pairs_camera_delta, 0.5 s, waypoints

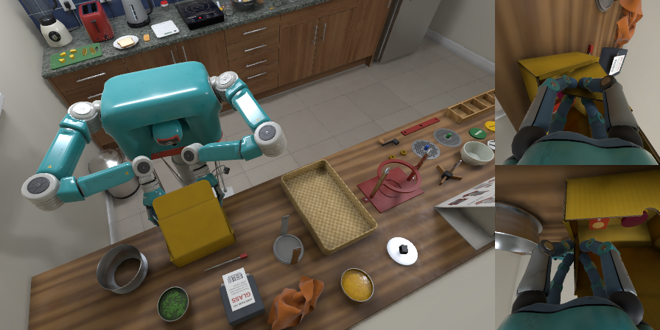R -307 203 974, 25 93 26, 82 -6 -58, 16, tips 0 -16 123, 14 0 123, 0 13 123, -16 0 124. L -115 153 1008, 38 91 16, 82 -25 -51, 5, tips 0 12 121, 10 0 122, 0 -6 122, -6 0 122. Base. Camera 1870, -6 -60 -80

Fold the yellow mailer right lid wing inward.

R: position x=-22 y=-22 z=+6 rotation rx=+13.5 ry=-6.6 rz=-0.1 grip=+41 thumb thumb_x=+0 thumb_y=-19 thumb_z=+0 index index_x=+21 index_y=+0 index_z=+1 middle middle_x=+0 middle_y=+22 middle_z=+0 ring ring_x=-19 ring_y=+0 ring_z=+0 | L: position x=+0 y=+1 z=+0 rotation rx=+0.1 ry=+0.0 rz=-0.1 grip=-5 thumb thumb_x=+0 thumb_y=-4 thumb_z=-2 index index_x=-15 index_y=-2 index_z=-9 middle middle_x=+1 middle_y=+17 middle_z=-12 ring ring_x=+15 ring_y=+0 ring_z=-9 | base forward=+0 left=+0 turn_left=+0.0
